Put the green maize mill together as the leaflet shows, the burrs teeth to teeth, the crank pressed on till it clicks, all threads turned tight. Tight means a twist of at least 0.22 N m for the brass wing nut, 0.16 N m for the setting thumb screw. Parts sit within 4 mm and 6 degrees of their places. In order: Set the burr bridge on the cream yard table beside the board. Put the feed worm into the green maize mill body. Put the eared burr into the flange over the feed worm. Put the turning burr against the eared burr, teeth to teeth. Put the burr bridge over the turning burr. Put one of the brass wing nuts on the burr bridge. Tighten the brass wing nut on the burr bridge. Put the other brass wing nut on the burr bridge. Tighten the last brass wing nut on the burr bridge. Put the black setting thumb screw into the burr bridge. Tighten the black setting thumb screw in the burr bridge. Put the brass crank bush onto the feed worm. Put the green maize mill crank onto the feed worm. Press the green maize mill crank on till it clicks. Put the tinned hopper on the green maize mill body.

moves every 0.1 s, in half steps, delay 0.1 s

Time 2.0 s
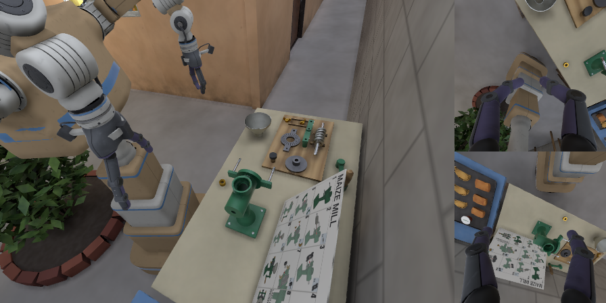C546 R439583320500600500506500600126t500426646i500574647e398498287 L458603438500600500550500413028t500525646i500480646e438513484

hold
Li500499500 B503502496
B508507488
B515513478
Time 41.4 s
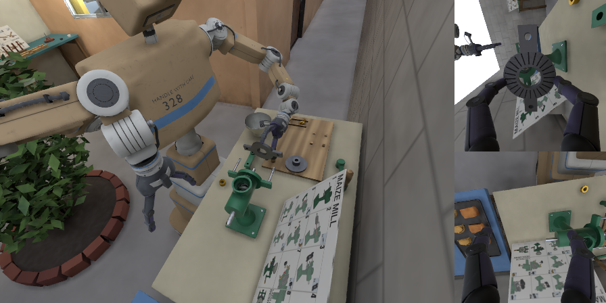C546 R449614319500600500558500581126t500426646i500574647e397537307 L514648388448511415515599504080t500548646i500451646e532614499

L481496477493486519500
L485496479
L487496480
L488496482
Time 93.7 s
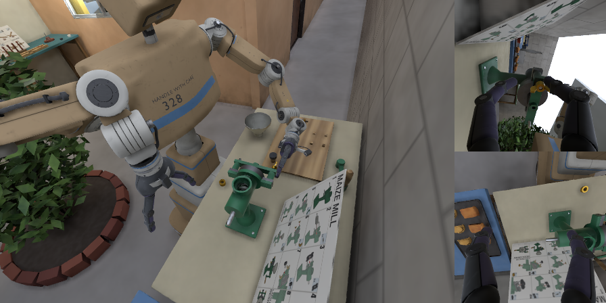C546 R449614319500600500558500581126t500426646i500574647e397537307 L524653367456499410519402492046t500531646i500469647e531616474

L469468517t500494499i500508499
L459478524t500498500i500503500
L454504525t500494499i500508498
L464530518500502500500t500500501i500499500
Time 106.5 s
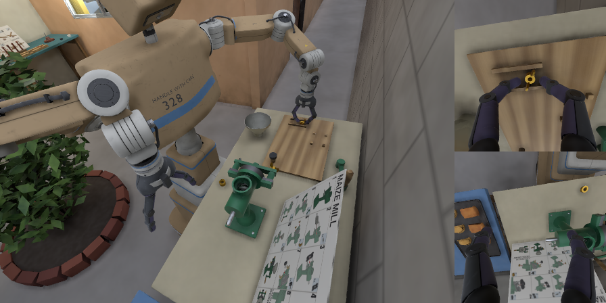C546 R449614319500600500558500581126t500426646i500574647e397537307 L570680462500600500586500449032t500524646i500476647e545579499

hold
hold
hold
Lt500495500i500505500
hold
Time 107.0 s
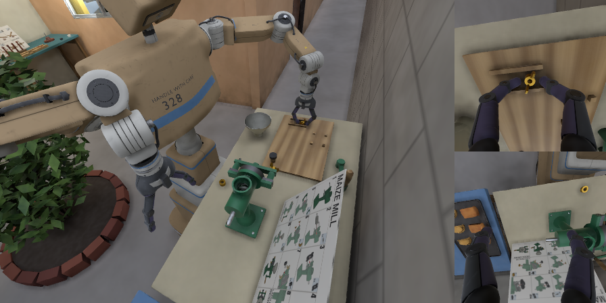C546 R449614319500600500558500581126t500426646i500574647e397537307 L570681462500600500586500449031t500524646i500476647e545580499

Lt500494500
Lt500495500i500505500
Lt500494500i500505500
Lt500494500i500505500
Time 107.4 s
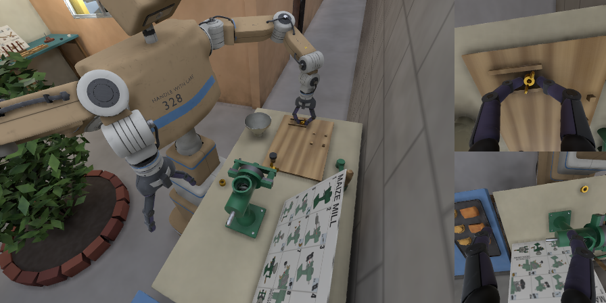C546 R449614319500600500558500581126t500426646i500574647e397537307 L570681461500600499586499449020t500518646i500482647e545580499

Lt500494500i500505500
Lt500499500i500501500
Lt500494497i500508497
Lt500489495i500515494
Lt500486493i500519491
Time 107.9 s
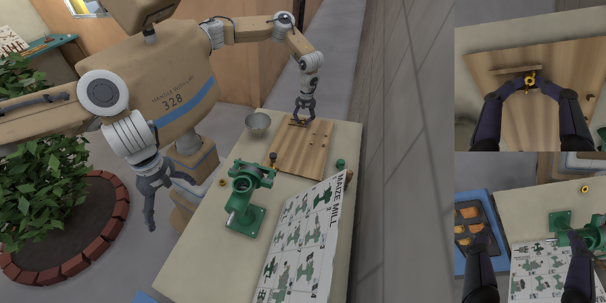C546 R449614319500600500558500581126t500426646i500574647e397537307 L570681462501600499586499449014t500515646i500484647e545580499

Lt500487495
Li500519492
hold
Lt500488495
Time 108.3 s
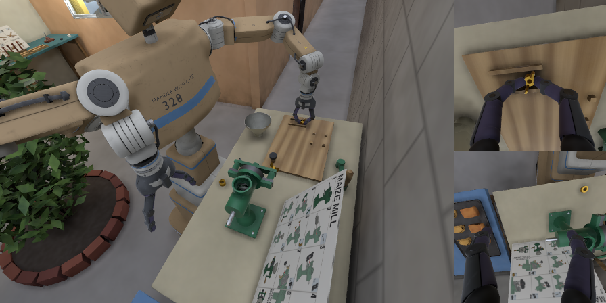C546 R449614319500600500558500581126t500426646i500574647e397537307 L570681462500600500586500449011t500513646i500485646e545580499

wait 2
L494474498501496504500
L489450493500492508500e506472491
L478444480497484518500
L464458470497478526500
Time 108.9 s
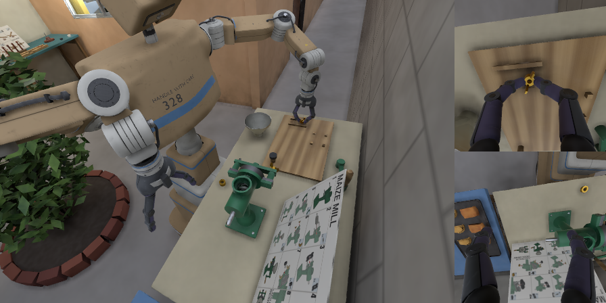C546 R449614319500600500558500581126t500426646i500574647e397537307 L569677461498600499587502451011t500513646i500485646e546577499

L457468460498474532500
L455474459498474532500
L455476457497474534500
L453476459497472534500
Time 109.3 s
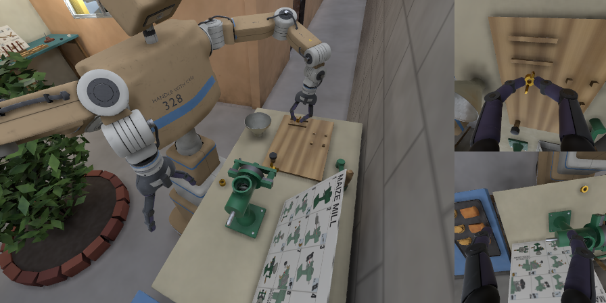C546 R449614319500600500558500581126t500426646i500574647e397537307 L562670454479598496592519466011t500513646i500485646e547576494

L453476457498472532500e504502462
L453478459498474532500e501502465
L453480459496474532500
L455482459496474532500
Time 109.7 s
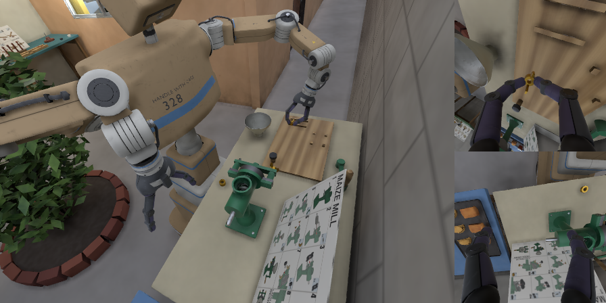C546 R449614319500600500558500581126t500426646i500574647e397537307 L553666446461591489591537482011t500513646i500485646e547576488

L454482461496474532500e500512484
L453480459496474532500e499512489
L452482461498474531500
L450482460498472532500
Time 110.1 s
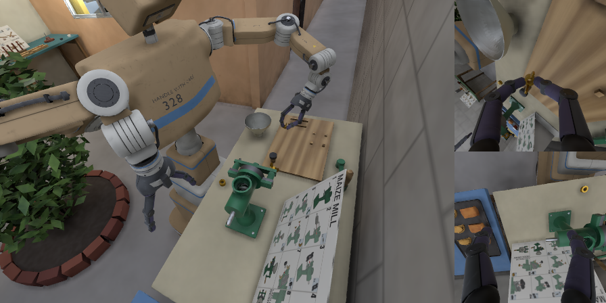C546 R449614319500600500558500581126t500426646i500574647e397537307 L543662436443579477581559498011t500513646i500485646e547579486

L451482458496472532500
L452484461496474532500
L453484459496472532500
L450484460496472532500
